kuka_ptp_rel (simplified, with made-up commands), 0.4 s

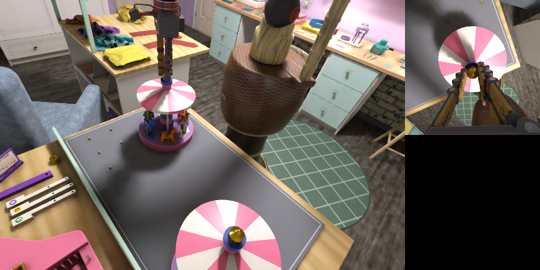R joints -19 1 33 99 0 46 -161, 525 162 270, -1 0 -100, 1 -100 0, 23. Torso joints 249. Camera 638 780 618, -29 -66 -70, -95 29 12

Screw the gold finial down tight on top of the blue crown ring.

PTP_REL {A1 0.14, A2 0.02, A3 -0.03, A4 0.04, A5 0.30, A6 -0.12, A7 40.27}
GRIP(15.0)
